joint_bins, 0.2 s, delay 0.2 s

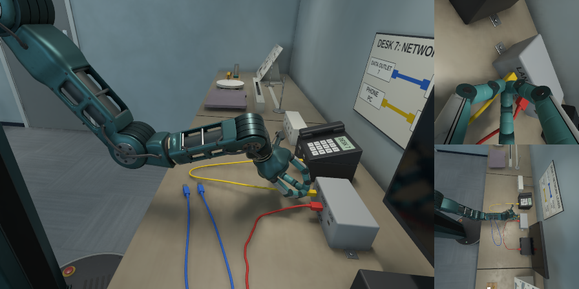R joints 25 31 79 35 -85 46, 667 -199 54, 71 -29 -64, -3 -92 39, 0, tips 0 -10 151, 4 2 151, -9 5 152. Torso joints 593. Base. Camera 297 -613 434, 27 85 -46, 96 -29 3

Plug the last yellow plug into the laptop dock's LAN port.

128 128 128 128 128 128 0 128 127 129 130 129 130 125 130 130 128 128 128 128
